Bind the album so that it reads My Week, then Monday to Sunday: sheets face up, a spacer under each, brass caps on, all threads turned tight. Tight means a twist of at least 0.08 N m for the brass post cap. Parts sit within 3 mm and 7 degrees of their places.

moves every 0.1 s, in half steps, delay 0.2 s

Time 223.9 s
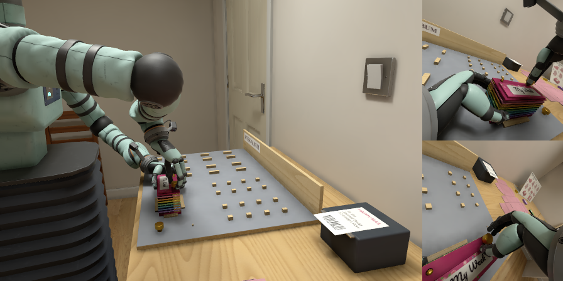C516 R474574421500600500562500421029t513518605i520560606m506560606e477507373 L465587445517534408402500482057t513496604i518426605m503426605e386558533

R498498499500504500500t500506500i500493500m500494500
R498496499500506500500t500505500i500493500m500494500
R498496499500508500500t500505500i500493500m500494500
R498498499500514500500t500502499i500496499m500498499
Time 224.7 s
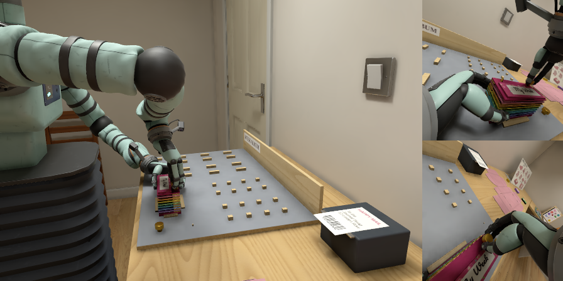C516 R474575421500600500528500404014t512525605i521551606m505551605e478502379 L465587445517534408402500482057t513496604i518426605m503426605e386558533

R498496499500602500500
R499496498502602501500e499500481
R499496498502602501500m500493497
R499496498500602500500
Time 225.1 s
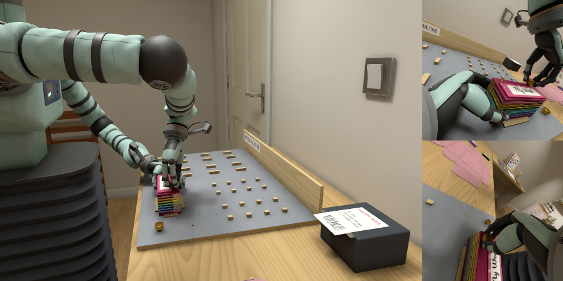C516 R474575421500600500450500413012t512526604i521551606m505551605e478499379 L465587445517534408402500482057t513496604i518426605m503426605e386558533

R498496499500602500500
R498496499500602500500
R499496498502600501500
R499498498502600501500
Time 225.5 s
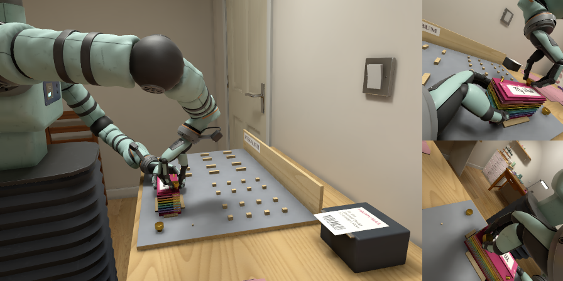C516 R474574421500600499403500475013t512526604i521551606m505551605e477500368 L465587445517534408402500482057t513496604i518426605m503426605e386558534

R499498498500602500500e476494424
R496496499501602498500
R496496499501602498500
R496498499502602501500
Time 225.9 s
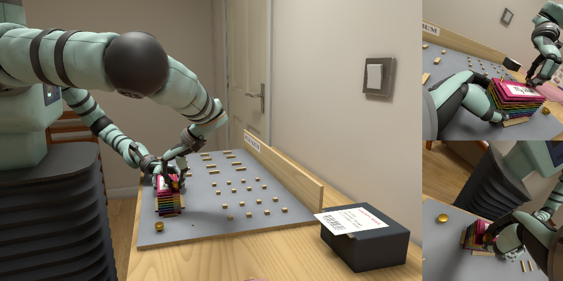C516 R474575421500600499420501560013t512526604i521551606m505551605e472499352 L465587445517534408402500482057t513496604i518426605m503426605e386558534

R496498499501602498500e469470447
R497498497499600498500
R496498499501586498500e493446490
R494498500502566499500e494474492
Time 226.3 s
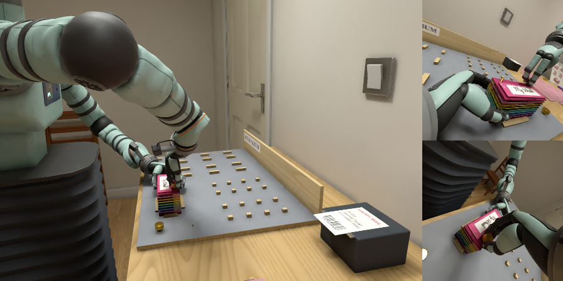C516 R475575421500600498485502599012t512526604i521551606m505552605e465492340 L465587445517534408402500482057t513496604i518426605m503426605e386558533

R491498502502558501500e479528471
R491498502501564502500e465574456
R494498500500582500500t505517494i497490496
R496498501499600498500
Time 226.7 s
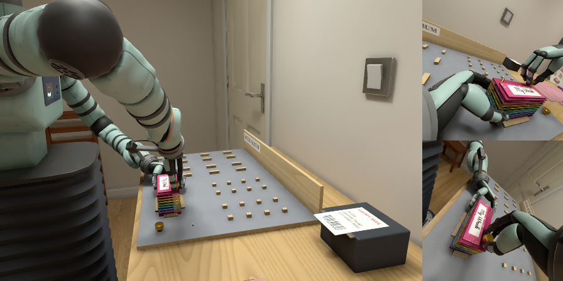C516 R474575421499600500527501596012t511526604i521550605m505552605e461496334 L465587445517534408402499482058t513496604i518426605m503426605e386558533

R498498501499606496500
R498498501501604498500
R497498503501604498500
R497496503499588498500e517570563
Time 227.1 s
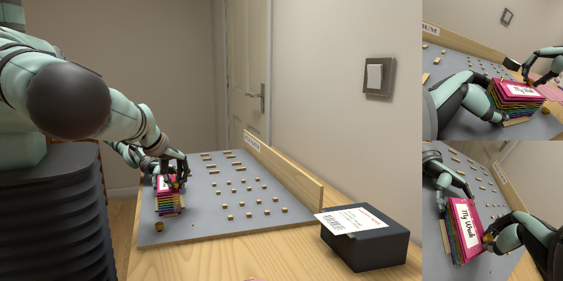C516 R474575421499600500587501550013t512526604i521551606m505552605e459513336 L465587445517534408402500482058t513496604i518426605m503426605e386558533

R496496501499546498500
R496496501
hold
hold
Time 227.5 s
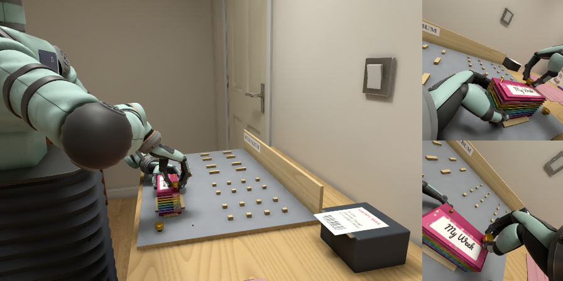C516 R474575421500600501599500511013t513526604i521551605m505551605e461523344 L465587445517534408402500482058t513496604i518426605m503426605e386558533

R498496501
hold
hold
R497496503
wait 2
Rt504514496i498490497m500494498
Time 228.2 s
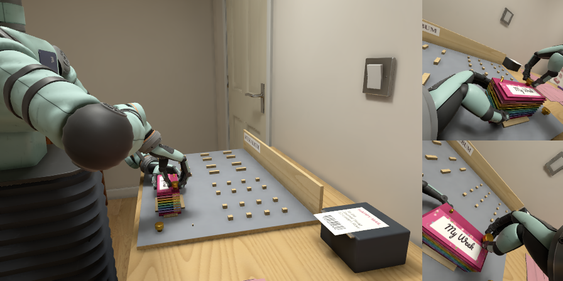C516 R474575421500600501599500512013t513526604i521551605m505551605e461523344 L465587445517534408402500482058t513496604i518426605m503426605e386558533

R498496501500496500500t502506499i499496499m500497499
R498496501500490500500t500499500i500501500m500501500
R498496501500482500500t500499500
R496498501500448500500t500499500i500502500m500502500
R496498501500412500500t500498500i500502500m500502500
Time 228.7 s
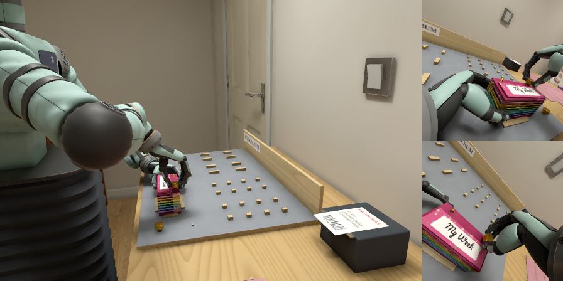C516 R474575421500600501598500519016t512524605i521553606m505553605e461521343 L465587445517534408402500482058t513496604i518426605m503426605e386558533

R496496499500398500500t500496500i500505500m500504500
R498496499500396500500t500493500i500508500m500507500e498418470
R498496499500402500500t500496500i499506500
R498496501502408501500m500503500e523420515
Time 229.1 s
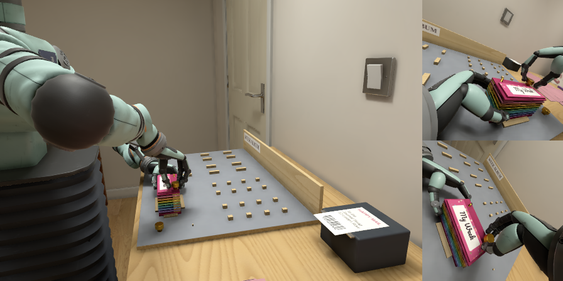C516 R474575421500600499568501573022t512521605i521556606m505557606e458506333 L465587445517534408402500482058t513496604i518426605m503426605e386558533

R499496502501418502500
R502494499500432500500
R504496499500440500500e519480526
R502496501500434500500e507530510
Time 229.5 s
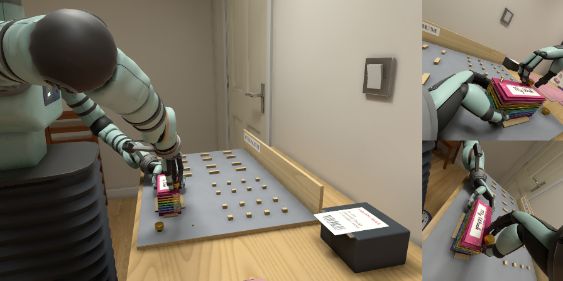C516 R474575421500600500508500600030t512518605i520561606m505561606e464490338 L465587445517534408402500482057t513496604i518426605m503426605e386558533

R496496501500414500500
R496496501500400500500
R497496503501396502500
R497496503499396502500
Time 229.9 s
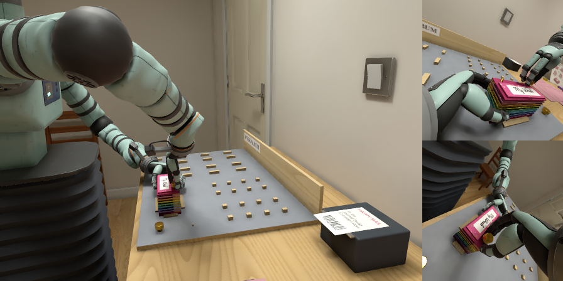C516 R474575421501600500443501582030t512518605i520561606m505561606e467497343 L465587445517534408402500482058t513496604i518426605m503426605e386558533

R497496503498394499500e535510579
R498498501499394498500
R498498499499396498500
R496498499498396499500e523496579
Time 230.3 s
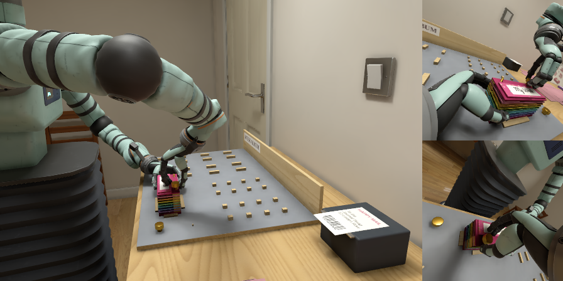C516 R474574421500600501403500526030t512518605i520561606m505561606e474501359 L465587445517534408402499482057t513496604i518426605m503426605e386558533

R498498499496394499500
R498496499497394497500
R498496499499396496500e507490554
R498498499499396498500
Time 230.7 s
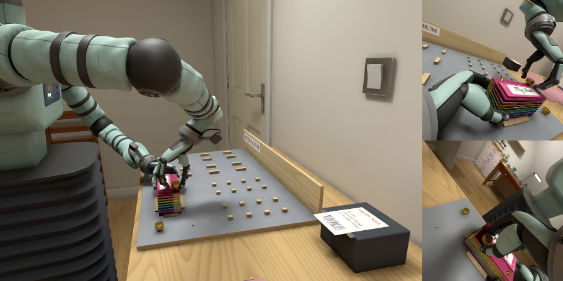C516 R474575421499600501415500448030t512518605i520561606m505561606e478501374 L465587445517534408402500482057t513496604i518426605m503426605e386558534

R498498499499396498500
R498496499501396498500
R499496498501396498500
R499498498499396498500
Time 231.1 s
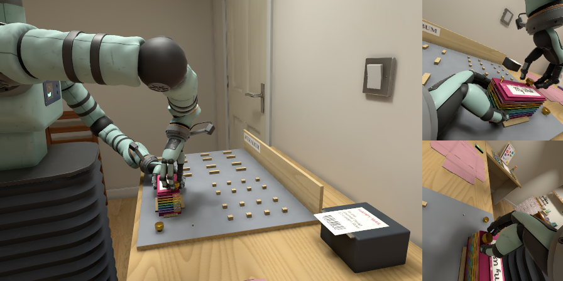C516 R474574421500600501489501401030t512518605i520561606m505561606e478500380 L465587445517534408402500482057t513496604i518426605m503426605e386558534

R498498499499396498500
R498498499500410500500
R498498499500452500500
hold
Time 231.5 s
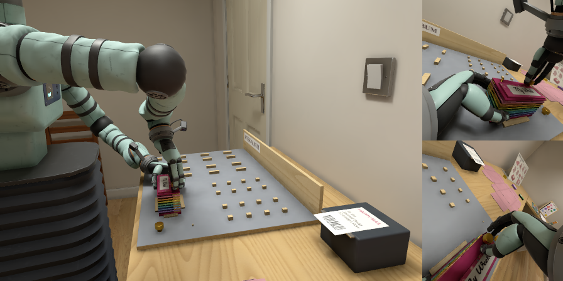C516 R474574421500600500555500417030t512518605i520561606m505561606e477506374 L465587445517534408402500482057t513496604i518426605m503426605e386558534

R498498499500500500500
hold
Rt500505500i500494500m500495500
Rt500506500i500493500m500494500
